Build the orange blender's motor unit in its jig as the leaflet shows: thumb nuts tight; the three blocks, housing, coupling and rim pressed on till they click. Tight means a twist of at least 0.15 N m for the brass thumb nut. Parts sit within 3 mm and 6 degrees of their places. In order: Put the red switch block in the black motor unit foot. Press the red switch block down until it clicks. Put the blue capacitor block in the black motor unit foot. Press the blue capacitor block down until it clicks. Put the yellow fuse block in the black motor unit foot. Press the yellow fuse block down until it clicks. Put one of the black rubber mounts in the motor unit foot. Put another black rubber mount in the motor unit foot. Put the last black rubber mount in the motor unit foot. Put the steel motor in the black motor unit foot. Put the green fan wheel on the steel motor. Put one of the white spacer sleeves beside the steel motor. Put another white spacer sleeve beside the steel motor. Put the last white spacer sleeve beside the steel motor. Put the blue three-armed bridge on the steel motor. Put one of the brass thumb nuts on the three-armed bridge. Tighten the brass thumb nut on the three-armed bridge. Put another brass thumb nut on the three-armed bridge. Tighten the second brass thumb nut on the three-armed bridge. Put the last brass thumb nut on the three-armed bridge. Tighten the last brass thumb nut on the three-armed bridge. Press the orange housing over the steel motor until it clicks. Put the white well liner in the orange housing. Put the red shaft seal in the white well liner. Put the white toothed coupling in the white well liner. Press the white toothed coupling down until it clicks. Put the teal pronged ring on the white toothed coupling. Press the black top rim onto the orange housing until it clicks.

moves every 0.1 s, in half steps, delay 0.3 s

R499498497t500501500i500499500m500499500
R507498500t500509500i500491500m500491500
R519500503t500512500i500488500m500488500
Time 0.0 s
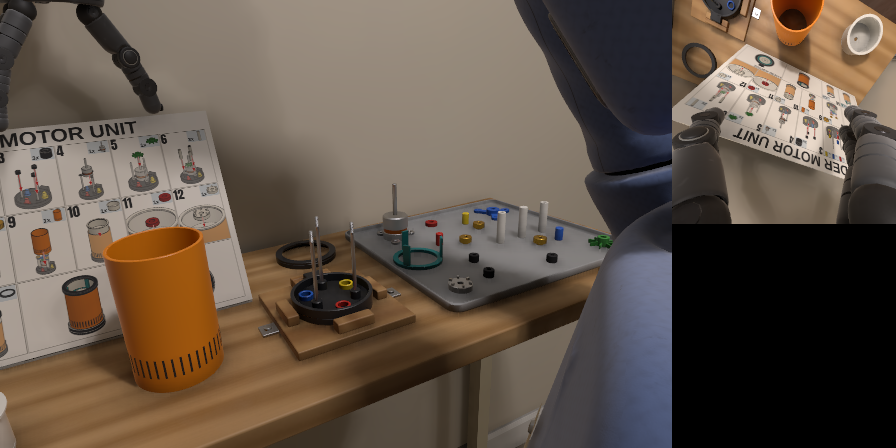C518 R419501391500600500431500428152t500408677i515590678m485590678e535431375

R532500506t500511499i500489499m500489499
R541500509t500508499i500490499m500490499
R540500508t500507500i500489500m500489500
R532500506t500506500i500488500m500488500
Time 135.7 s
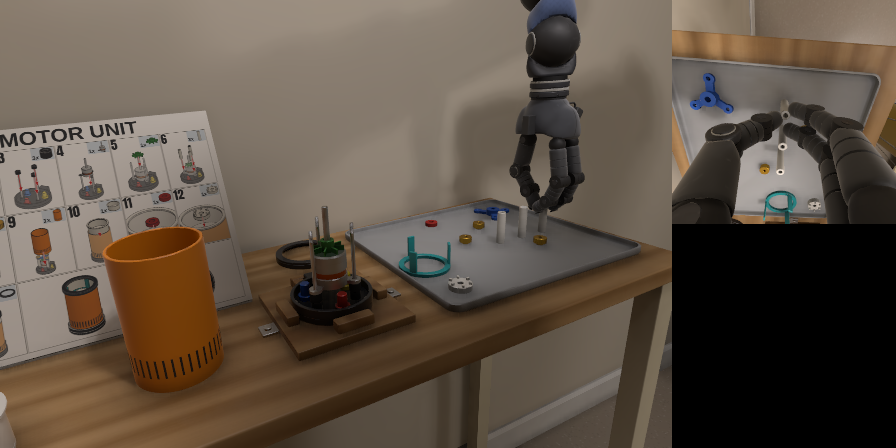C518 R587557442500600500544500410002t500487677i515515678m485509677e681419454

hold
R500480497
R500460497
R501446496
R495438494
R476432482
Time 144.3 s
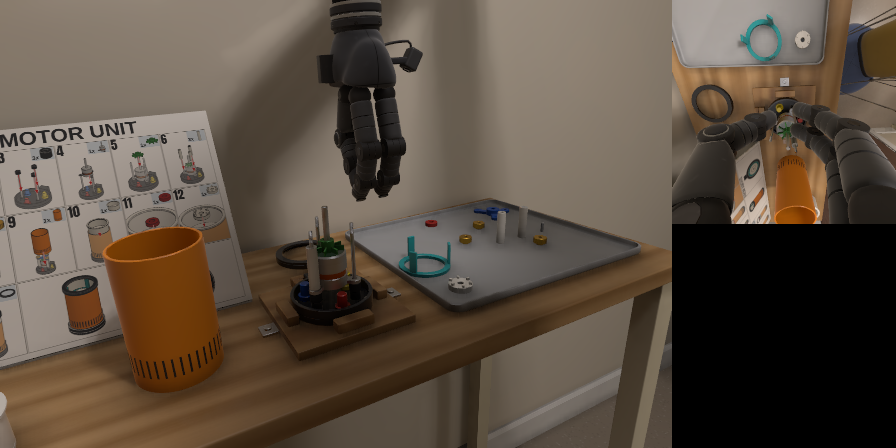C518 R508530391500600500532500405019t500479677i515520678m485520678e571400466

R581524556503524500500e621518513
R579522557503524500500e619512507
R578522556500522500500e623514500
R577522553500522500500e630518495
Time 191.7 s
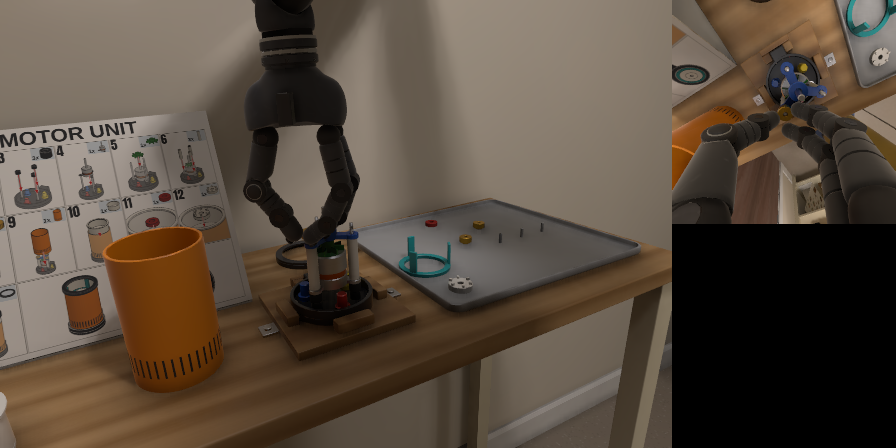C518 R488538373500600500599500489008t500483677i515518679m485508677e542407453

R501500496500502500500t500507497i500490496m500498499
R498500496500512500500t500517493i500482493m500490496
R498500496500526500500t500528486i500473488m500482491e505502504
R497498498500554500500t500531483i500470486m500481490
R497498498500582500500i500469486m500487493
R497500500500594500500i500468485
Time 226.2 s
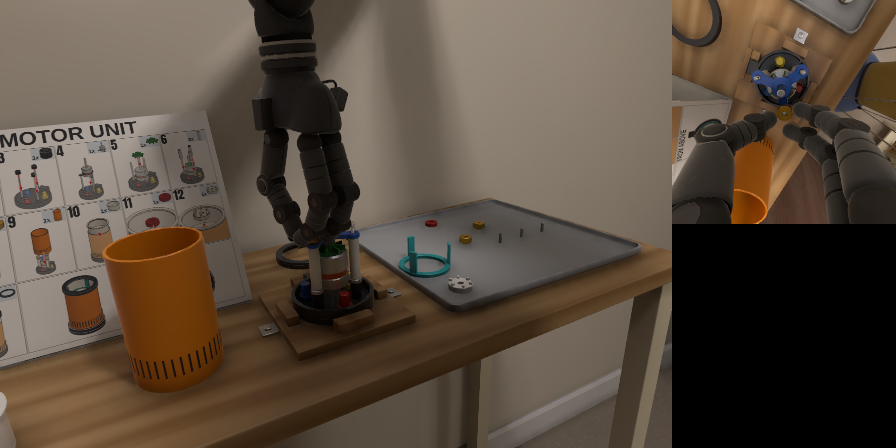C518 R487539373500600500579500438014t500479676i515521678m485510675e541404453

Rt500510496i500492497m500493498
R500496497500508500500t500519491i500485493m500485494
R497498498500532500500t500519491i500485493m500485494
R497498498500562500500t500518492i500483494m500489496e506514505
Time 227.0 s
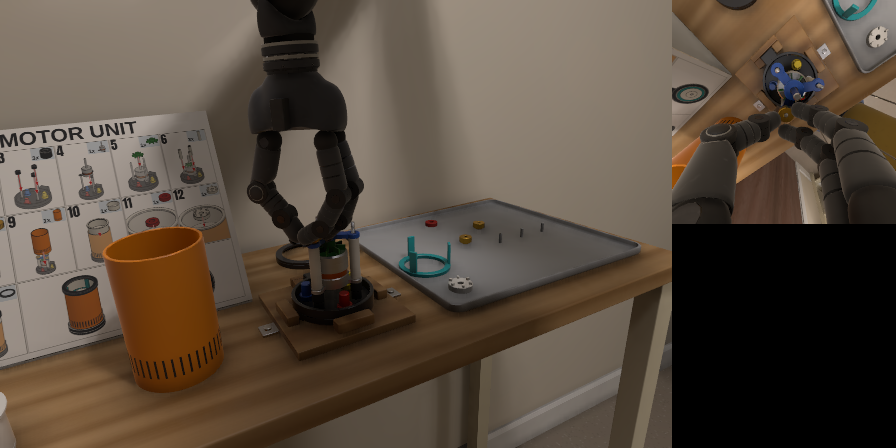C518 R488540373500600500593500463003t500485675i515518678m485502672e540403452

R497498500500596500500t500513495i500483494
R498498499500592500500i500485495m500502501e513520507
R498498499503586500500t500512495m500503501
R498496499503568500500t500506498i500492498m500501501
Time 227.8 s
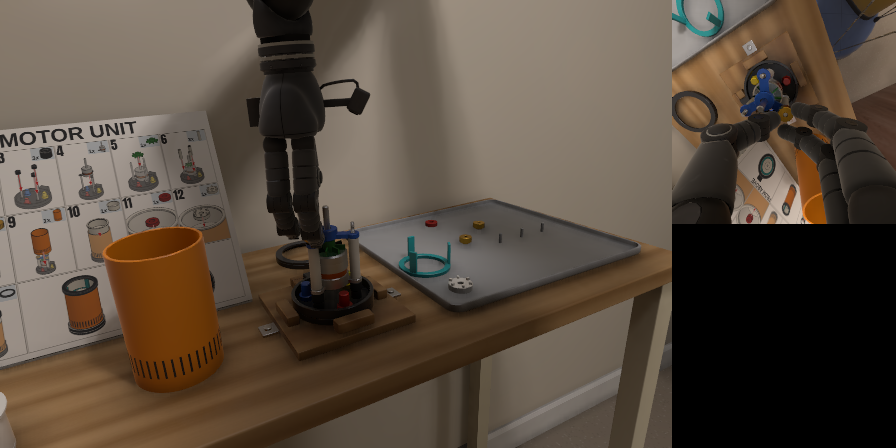C518 R487539375500600501485501401004t500484676i515518678m485502673e544411455

R501498491500430500500t500500499i500501500e497488498
R501498491500412500500i500499500e494480498
R501496491500408500500e495482496
R501498491500406500500e496480499
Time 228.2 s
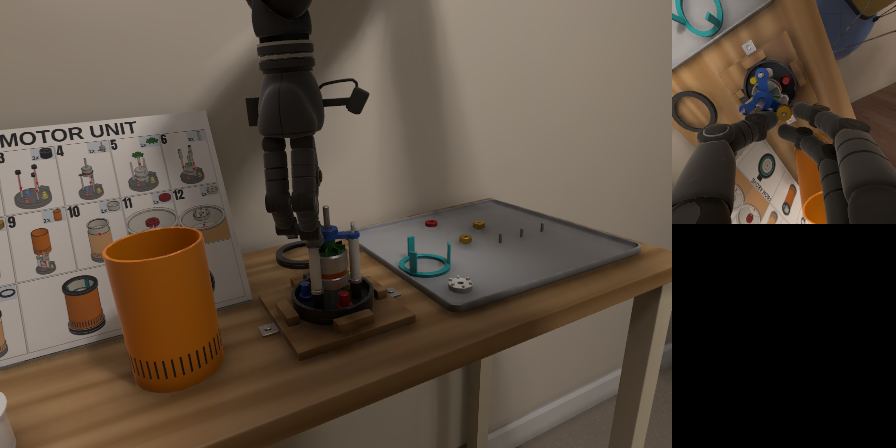C518 R487539375500600500495500400010t500480676i515521678m485503672e544411455

R506502492498406499500t500501500m500506501e498484499
R504494495498406499500m500507502e500476500
R508500496500410500500
R505494496499418502500
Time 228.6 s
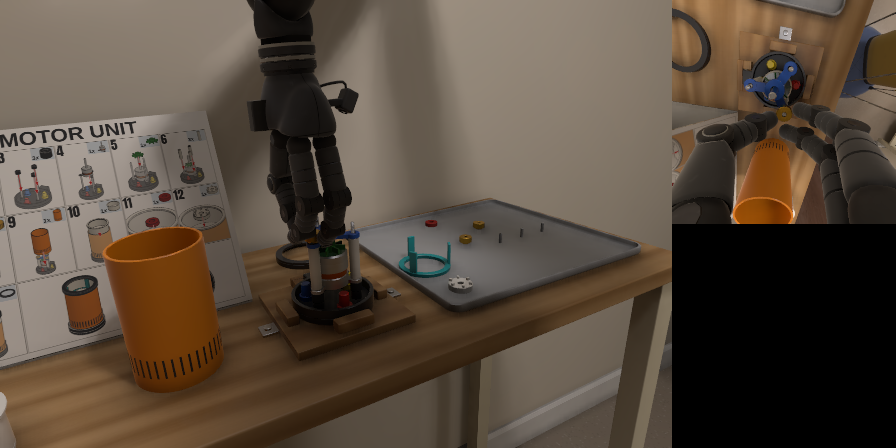C518 R487540374500600501561500421010t500480676i515520678m485504673e541407453

R504498495500444500500
R502498497500474500500
R501498496500492500500
hold
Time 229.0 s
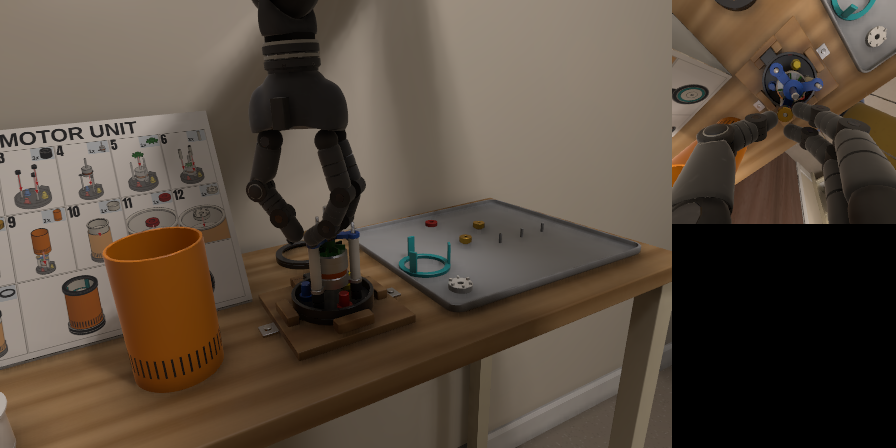C518 R488539373500600500597500477012t500481676i515520678m485511674e540403452

hold
R501498498
Rt500502501i500496500m500504503
Rt500498501
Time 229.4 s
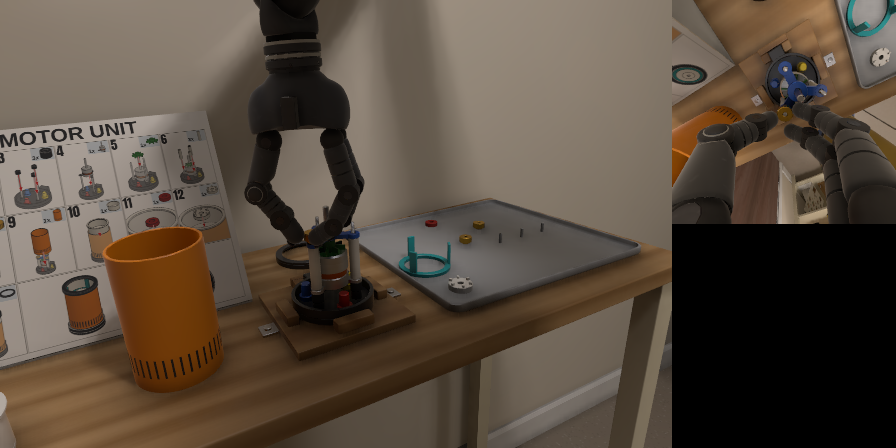C518 R489539373500600500599500489012t500481676i515520678m485511674e540402452

Ri500496500m500503503
Rt500511495i500493497m500495498
Rt500523490i500484493m500486494
Rt500519492i500486494m500488495
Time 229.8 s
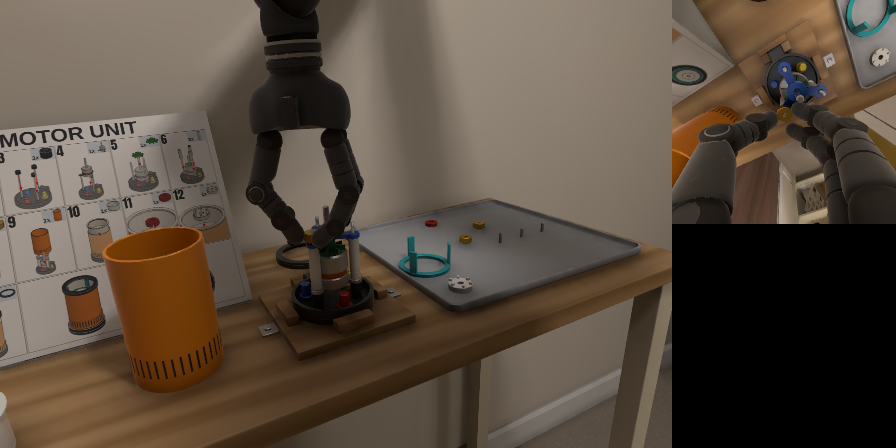C518 R489539373500600500599500489014t500480677i515518678m485514677e540402452

R502498497500502500500t500514494i500487495m500495498
R502498497500512500500t500514494i500484494m500499500e501498498
R501498498500526500500t500516493i500482493m500498499
R500498497500554500500t500517493i500481493m500497499
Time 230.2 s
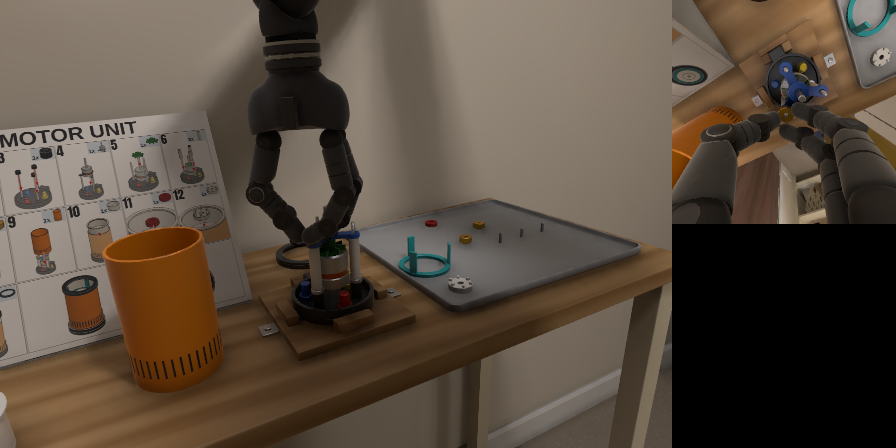C518 R488539373500600500599500488004t500485675i515518678m485503673e540402452

R498498499500582500500m500497499
R498498499501594498500t500516493i500482493m500499500e508524506
R498498499501596498500t500514494i500485495m500501501
R498498499502596501500t500512495i500487495m500503502e513520509
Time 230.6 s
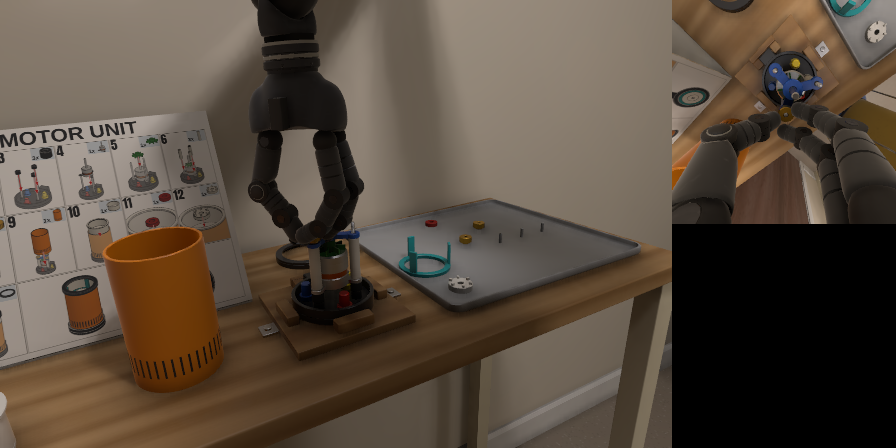C518 R488539373500600500591500459003t500485675i515518678m485501672e541403452

R498498499502596501500t500511496i500488496m500504502
R498498499500594500500t500509497i500489497m500505502
R500500500500588500500t500508497i500490497e513520507
R500498500502572501500t500505498i500494498m500501500
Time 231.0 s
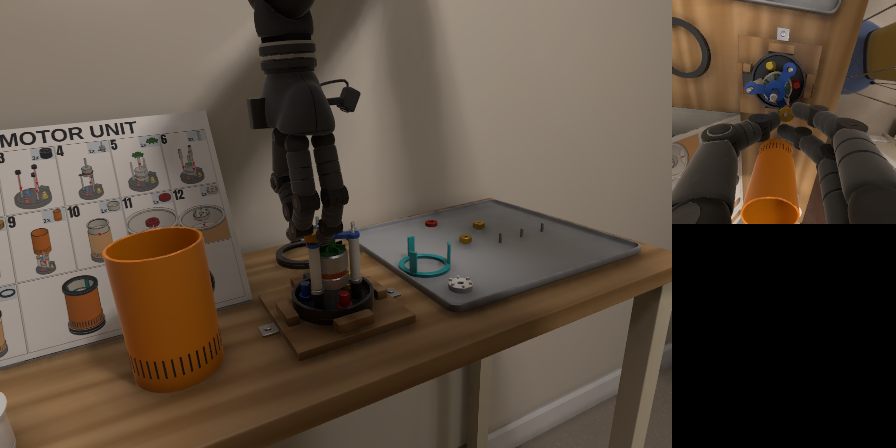C518 R487539375500600500540500409003t500484676i515518678m485502673e543407454

R500498497500542500500t500501499i500499499m500498499
R499500494500514500500t500499500i500501500m500499499
R499500494500492500500t500498500i500503500m500501500
R500498493500466500500t500498499i500504500m500503500
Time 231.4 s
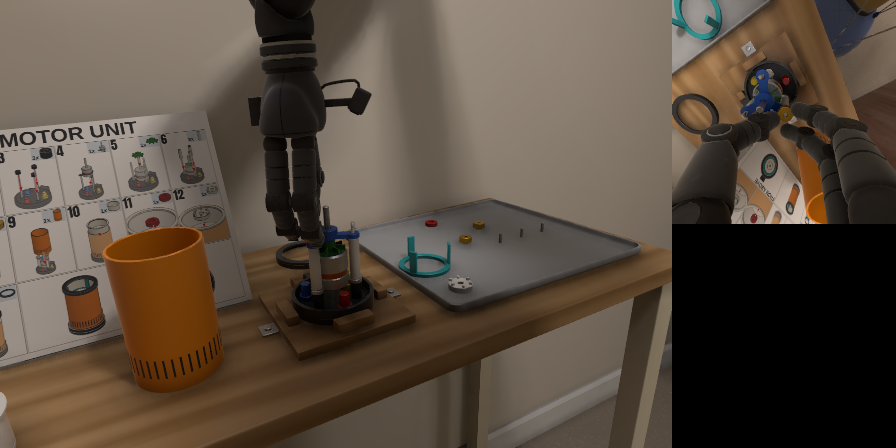C518 R487539376500600500483500401006t500483676i515518678m485506674e545411455

R500498493500436500500
R501498491500414500500i500499500e490484493
R501498491500406500500e489480492
R501496491500406500500e492480494
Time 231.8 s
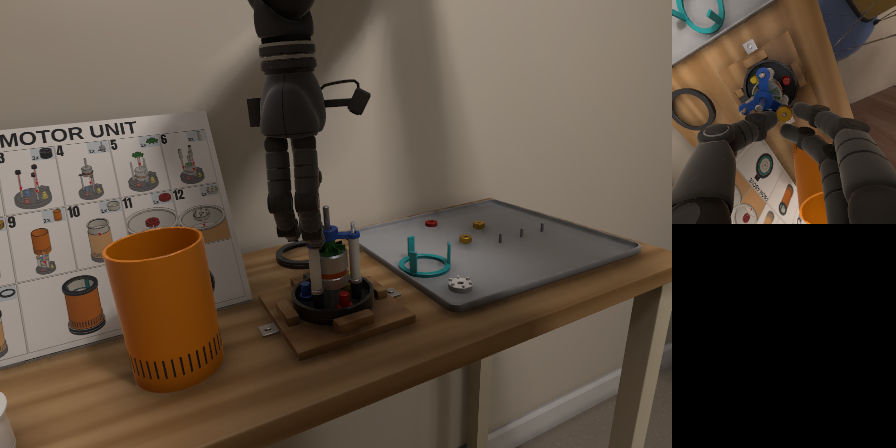C518 R487539375500600500499500400012t500480676i515521678m485506674e544411455

R503496492500406500500e497482498
R505498494500406500500e498482499
R506498495498410499500t500501500e500480500
R506498495498416499500t500498501i500499500m500507503e502484501
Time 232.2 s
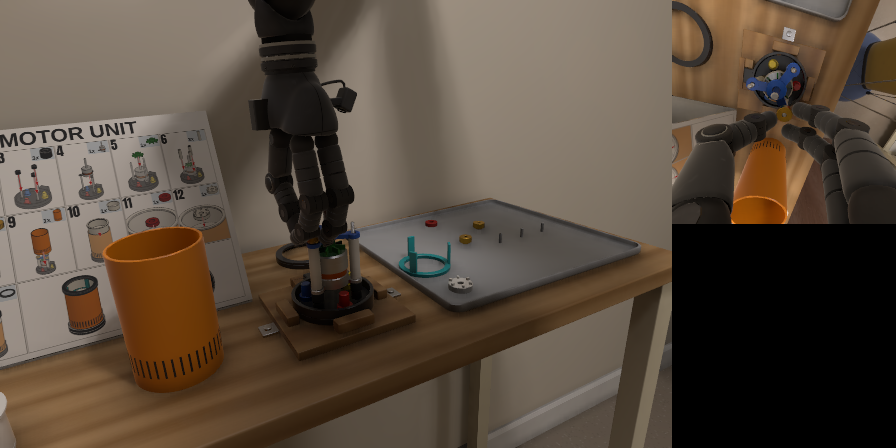C518 R487539374500600501565500424012t500480675i515520678m485507674e542407453

R504498495500438500500m500508504e503490502
R502498497500468500500t500511496i500489496m500497500
R500496497500496500500t500524489i500480492m500484494
R500496497500516500500t500531484i500475489m500477489
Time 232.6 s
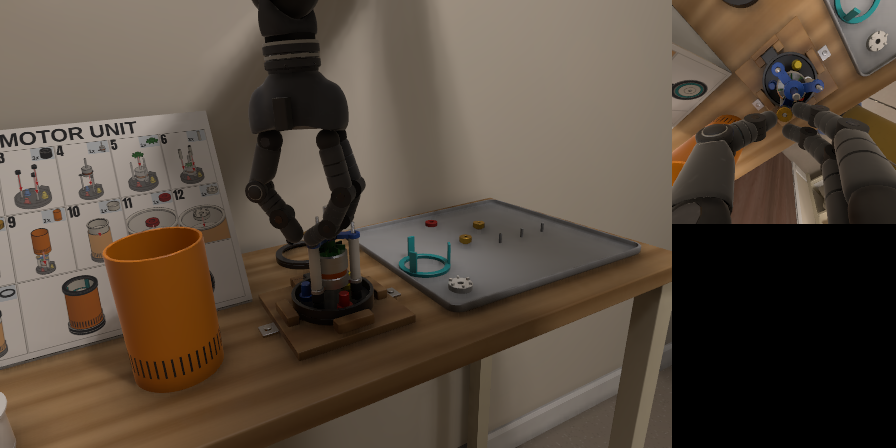C518 R489540373500600500598500480014t500479676i515519678m485511675e540402452

R500498497500544500500t500527486i500475489m500484492
R498498499502574501500t500525488i500474489m500492497e510514507
R498498499502590501500t500521490i500476490m500497500
R498498499500596500500t500518491i500479491m500499500
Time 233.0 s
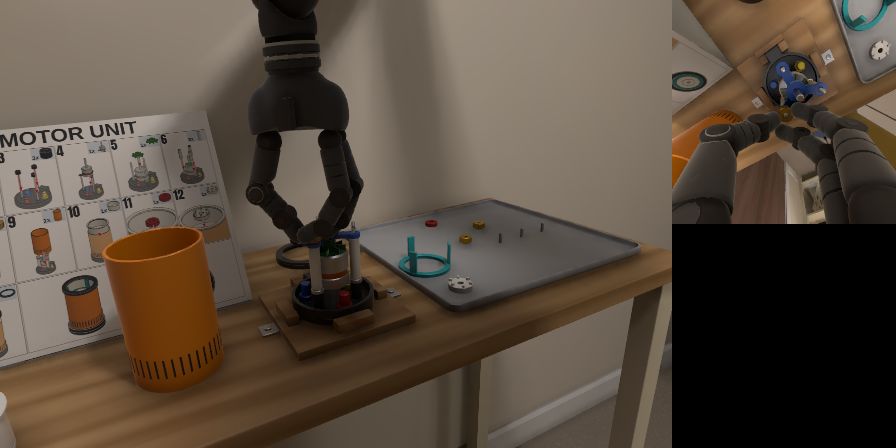C518 R488540373500600500598500478000t500485674i515518678m485497670e540402452

R498498499500596500500t500516493i500481493m500501501e513524507
R497498500501596498500t500513495i500483494m500503501
R497496500501596498500t500511496i500485495m500504502
R500498500502590501500t500510496m500504502e512518511
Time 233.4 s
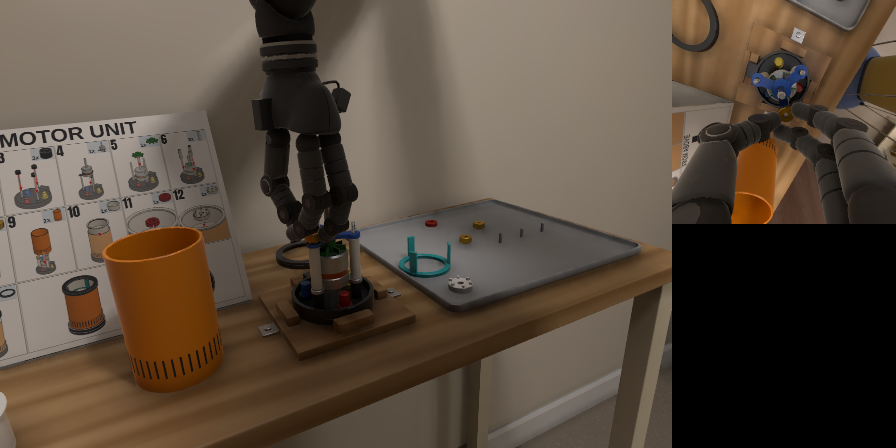C518 R487539374500600500562500422000t500485674i515518678m485497671e542406454

R500498500502582501500t500508497i500488496
R498498499500556500500t500503499i500496499m500499500
R500500497500526500500t500500499i500501500m500498499
R501498496502500501500t500499500i500502500m500500499
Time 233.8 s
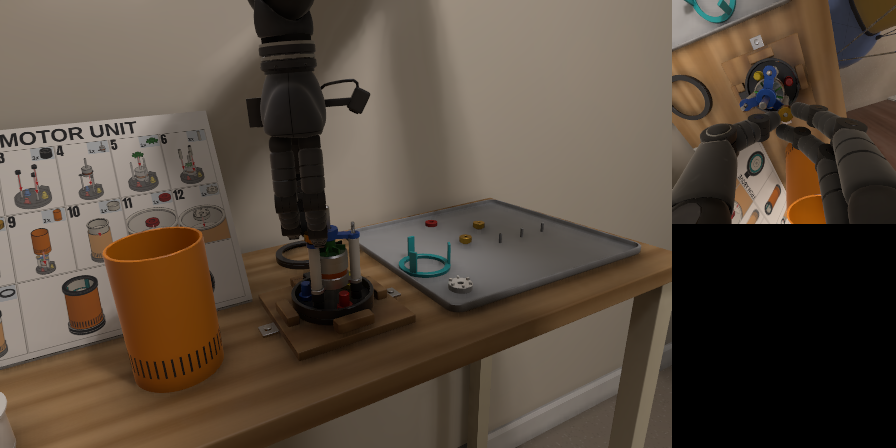C518 R487539375500600500498500400003t500484675i515518678m485501673e544410455

R500498493500478500500t500498499i500504500m500502499
R500498493500448500500e497490498
R501498491500420500500i500501500m500502500
R501498491500408500500i500499500e492484494
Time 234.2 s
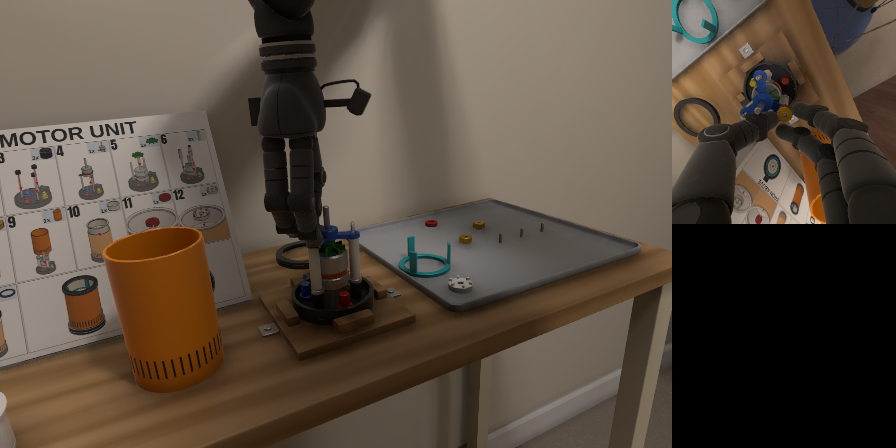C518 R487539375500600500482500402005t500482676i515519678m485500672e545412455

R501498491500406500500e492482494
R503498492500406500500t500502500e494480495
R505496494498406499500e498478499
R505496494498408499500e500480500
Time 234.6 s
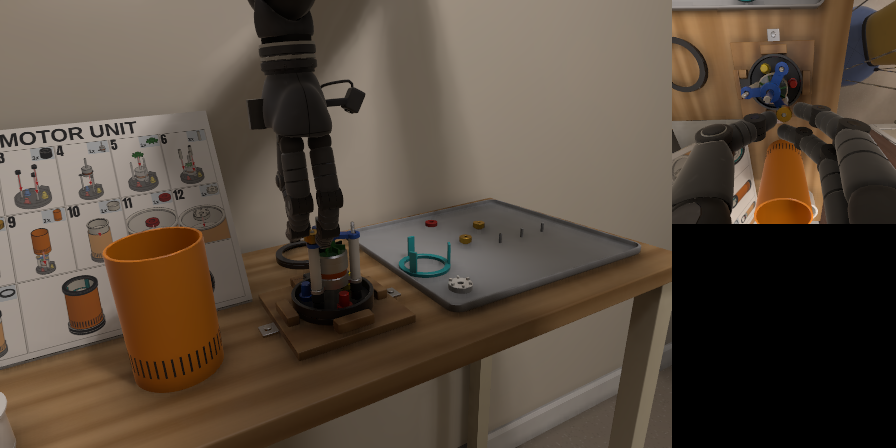C518 R487540374500600500544500410010t500480675i515521678m485502672e543408454

R506498495500414500500e502484501
R506498495500426500500t500497501i500495500m500513506e502488501
R505498496500456500500t500503499i500495498m500508504e501494498
Rt500514495i500488495m500498500
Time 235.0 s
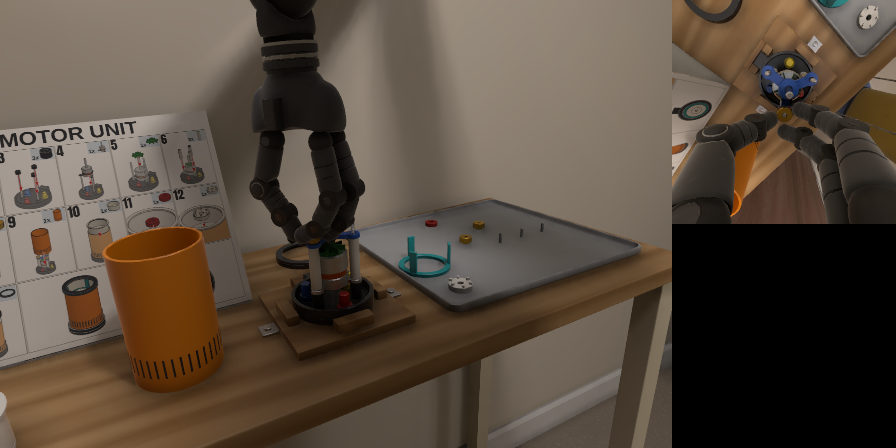C518 R488539373500600500592500461009t500480675i515520678m485502672e540404452

R500498497500508500500t500526488i500481491m500483492
R497496498500532500500t500525488i500481492m500483492
R497498498500562500500t500524488i500477490m500487494
R497498498500586500500t500522489m500494498e511522508
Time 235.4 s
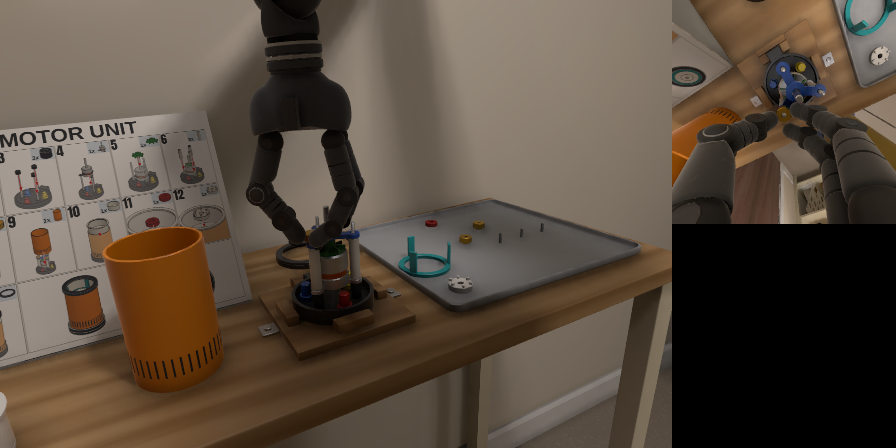C518 R489540373500600500599500486007t500482675i515517677m485507675e540401452

R497496500502594501500t500519491i500478491m500497499
R497498500502596501500t500516493i500482494m500500501
R498498499500596500500t500514494i500484494m500501501e510524510
R498496499500596500500t500513495i500485495
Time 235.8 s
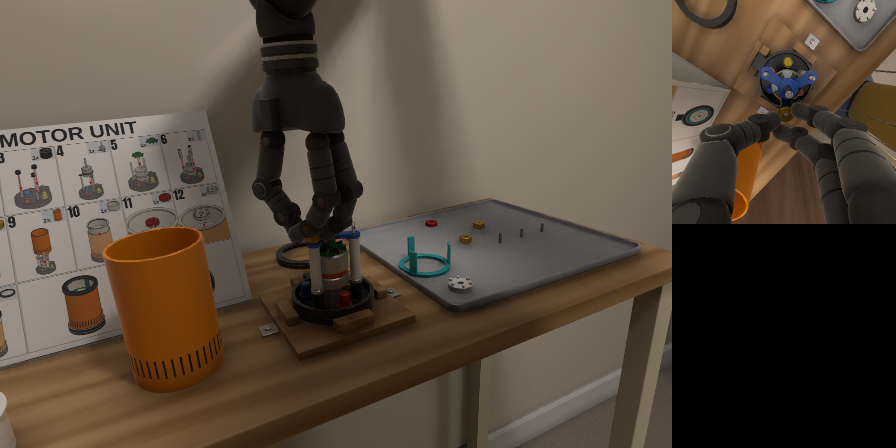C518 R488539374500600500580500440000t500485674i515518677m485496671e541404453

R497498500500594500500t500512495i500487495m500502501
R499498502503588500500t500510496i500488496m500503502
R500498500503568500500t500505498i500494498m500501501
R500498497500538500500t500500499i500499500m500499500e505504504
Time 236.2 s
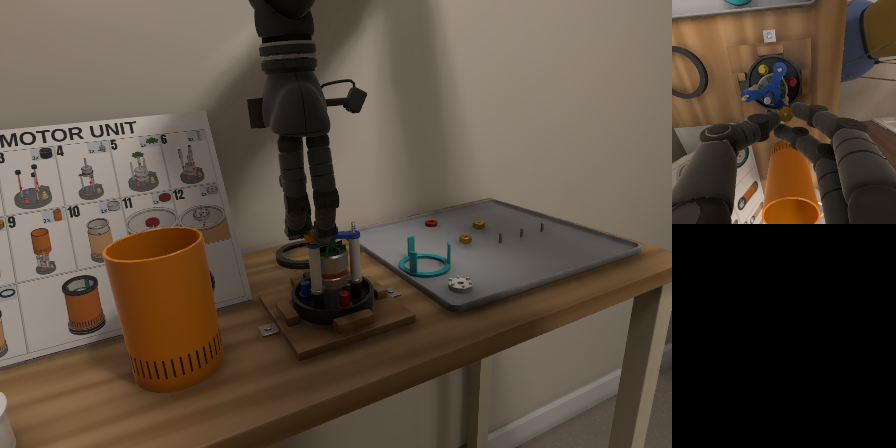C518 R487539375500600500520500402001t500484675i515518678m485497672e543409454

R498498496500508500500t500499500i500501500m500500499
R499498494500486500500t500498500i500503500m500502499
R502498494500462500500i500503500
R502498494500432500500e495486496
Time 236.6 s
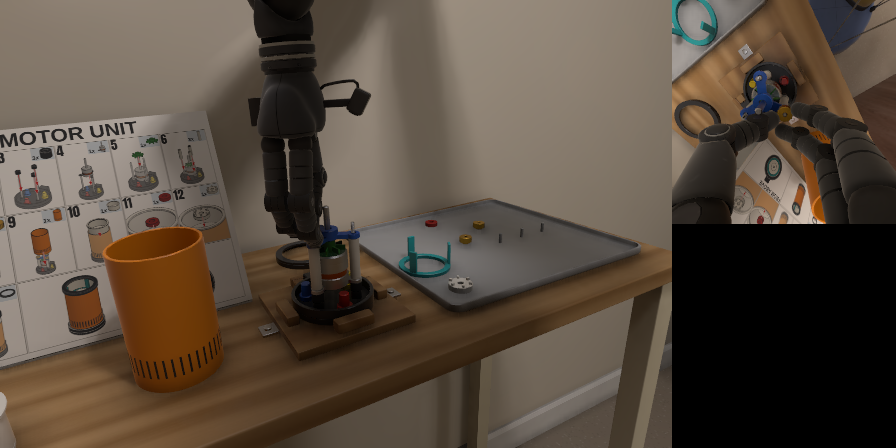C518 R487539375500600500480500402004t500482676i515518678m485498673e545412455

R501498491500412500500t500500499i500499500
R500496490500406500500m500501500
R503498492500406500500t500501499e494480495
R505498494500406500500e497478498
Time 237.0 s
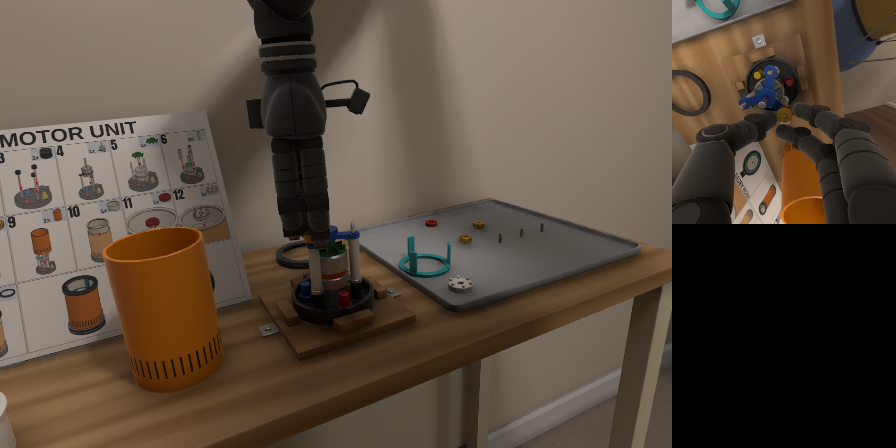C518 R487540375500600500510500401008t500480676i515521678m485500672e543410454

R505496494498406499500e500480500
R506498495498410499500e500486497
R506498495500418500500e502486501
R504498495500444500500e502490501
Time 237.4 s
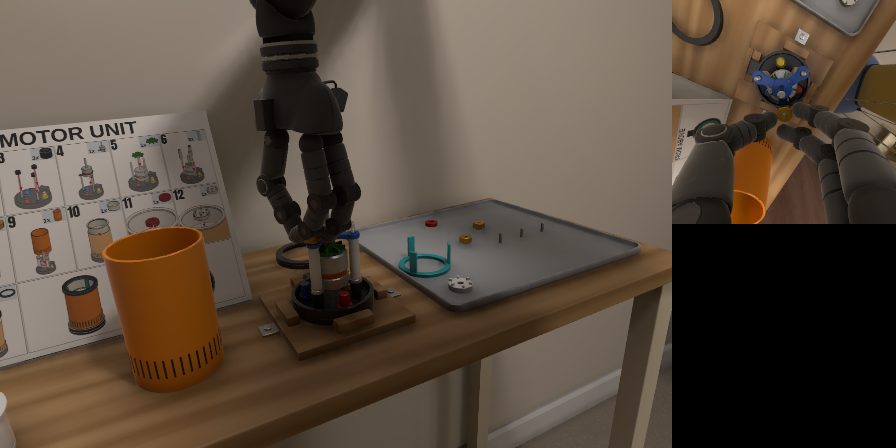C518 R488540373500600500580500440008t500480675i515519678m485501672e541405453

R501496498500474500500
R502500497500492500500t500501500
hold
R500498497500500500500
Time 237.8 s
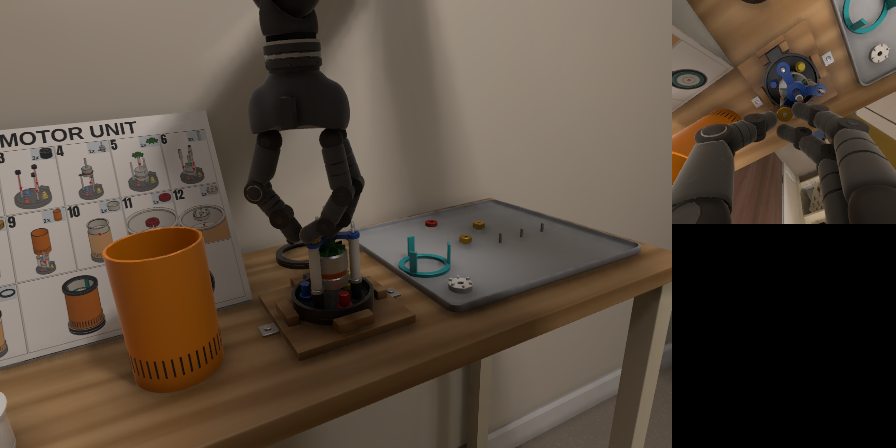C518 R489540373500600500599500487008t500480675i515519678m485501672e540402452

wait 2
Rt500501500
Rt500497502i500498500m500514506
Rt500499501m500510506
Rt500509497i500491497m500503502
Rt500522490i500482493m500488494
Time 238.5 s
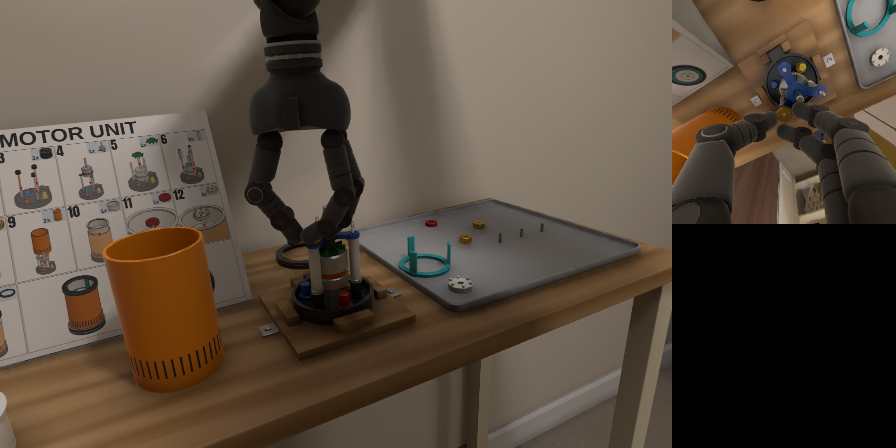C518 R489540373500600500599500489008t500480675i515519678m485501672e540402452

Rt500528486i500477490m500478490
Rt500520491i500481492m500486494
Rt500516493i500482493m500495499
R502496497500508500500m500499500
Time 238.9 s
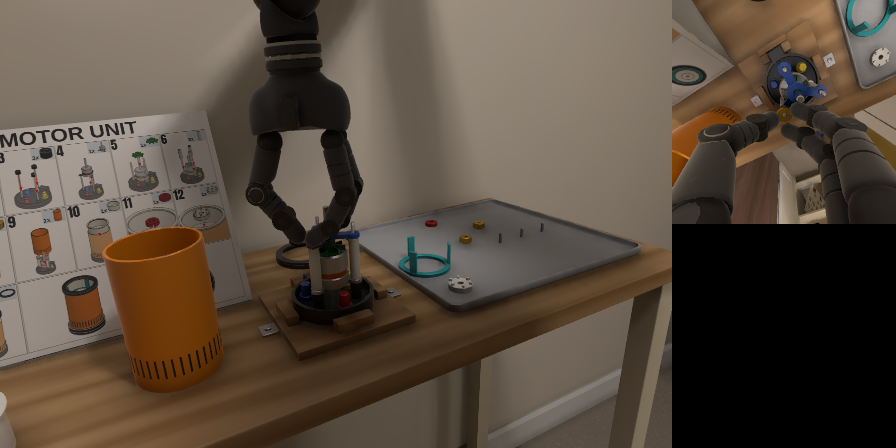C518 R489540373500600500599500489004t500484674i515517678m485503673e540402452

R500496497500522500500t500515493i500483493m500499500
R498498499500550500500t500513494i500485494m500501500
R497498498502578501500t500511496i500486495m500502501e508518506
R497498498502592501500t500505498i500489496m500505503
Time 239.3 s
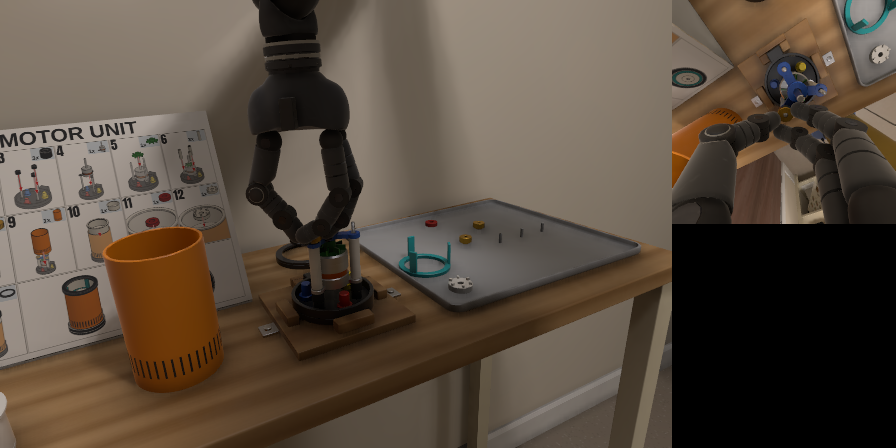C518 R488539373500600500599500484001t500484674i515518678m485497672e540402452

R496498499500594500500t500507497m500504502
R497498500500594500500t500509497i500488496m500502501e509520509
R497498500501596498500t500510497i500487496m500499500
R497498500501594498500
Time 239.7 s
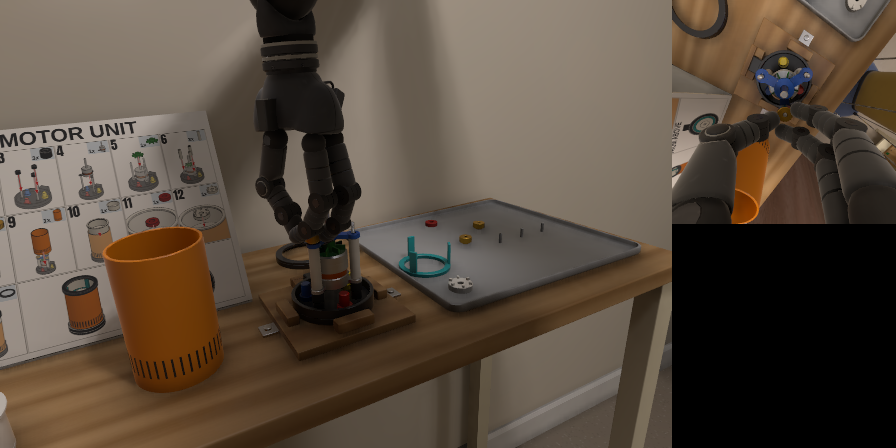C518 R488540374500600500573500431003t500483675i515517678m485500673e541405453

R499498502502588501500i500488496m500499500e513520509
R500498500502576501500t500506497i500493497m500501500
R501498498500548500500t500502499i500498499m500501500
R500498497500518500500t500499500i500501500
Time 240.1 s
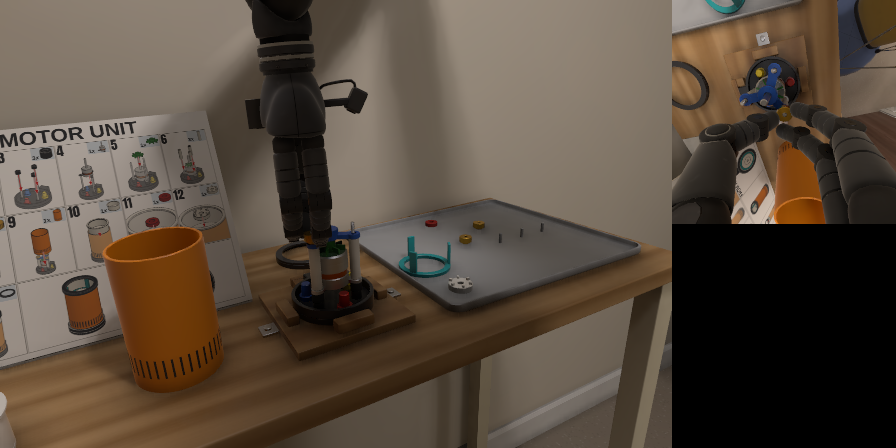C518 R487539375500600500509500400003t500483676i515517678m485500674e543410454

R499498494500494500500t500498500i500502500m500503500
R500498493500472500500t500497500i500503500m500504500
R502498494500440500500e497488498
R503498492500416500500i500501500
